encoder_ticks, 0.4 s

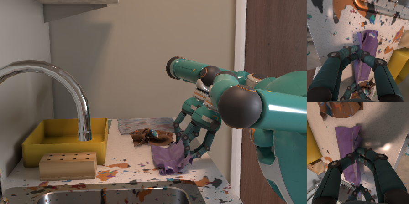R joints 120 55 -69 135 82 -96 -74, 411 -65 51, 43 0 -90, -90 -1 -43, 0, tips 0 -6 146, 12 6 148, -12 6 147. L joints 116 59 -66 138 -100 97 104, 412 87 52, 45 -1 -89, 89 0 45, 0, tips 0 5 147, 12 -7 148, -12 -6 147. Torso joints 393. Base. Camera 637 1159 412, -11 -98 -18, -99 11 -1
3416,2674,1257,3588,2979,959,1208,0,0,-6,146,12,6,148,-12,6,147,3370,2716,1301,3623,913,3156,3236,0,0,5,147,12,-7,148,-12,-6,147,393,0,0,2048

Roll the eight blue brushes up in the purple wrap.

3437,2668,1250,3621,2930,934,1244,0,0,10,138,12,-7,142,-12,-7,142,3389,2708,1295,3653,866,3183,3268,0,0,-11,139,12,6,142,-12,6,142,393,0,0,2048
